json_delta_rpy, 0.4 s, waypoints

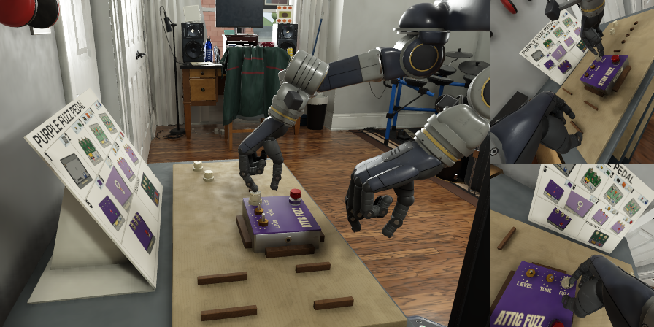R 507 -17 100, -15 13 -98, 94 -29 -19, 13, tips 15 26 124, 15 64 125, 6 43 74, -10 41 66, -21 39 60. L 397 226 131, 3 -1 -100, -91 42 -3, 16, tips 15 -25 124, 15 -69 126, 6 -43 74, -10 -40 66, -21 -39 59. Base. Camera 669 680 405, -17 -93 -34, -99 17 1

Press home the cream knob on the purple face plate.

{"right": {"position": {"x": -3.2, "y": 1.3, "z": 11.1}, "rotation": {"roll": -0.1, "pitch": 1.5, "yaw": 0.2}, "grip": 0.21, "thumb": {"thumb_x": -0.2, "thumb_y": 0.0, "thumb_z": 0.0}, "index": {"index_x": -1.5, "index_y": 13.6, "index_z": 2.5}, "middle": {"middle_x": 0.1, "middle_y": -0.1, "middle_z": -0.3}, "ring": {"ring_x": 0.0, "ring_y": -0.1, "ring_z": -0.3}, "little": {"little_x": 0.1, "little_y": -0.5, "little_z": 0.0}}, "left": {"position": {"x": 0.7, "y": 0.4, "z": 0.2}, "thumb": {"thumb_x": -0.1, "thumb_y": -0.1, "thumb_z": 0.0}, "index": {"index_x": -0.4, "index_y": 0.1, "index_z": -0.2}, "middle": {"middle_x": -0.1, "middle_y": -0.4, "middle_z": -0.5}, "ring": {"ring_x": -0.1, "ring_y": -0.4, "ring_z": -0.2}, "little": {"little_x": 0.3, "little_y": 0.0, "little_z": 0.0}}, "base": {"forward": -0.1, "left": 0.1, "turn_left": 0.0}}
